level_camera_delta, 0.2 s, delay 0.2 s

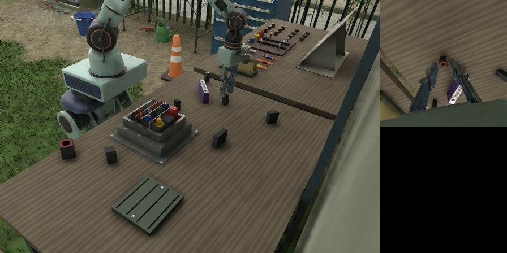R 176 588 1038, 0 100 0, -70 0 -71, 36. Base. Camera 660, 3 60 80, 100 -5 0

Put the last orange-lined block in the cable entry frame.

R500511500500500500500 B500500500
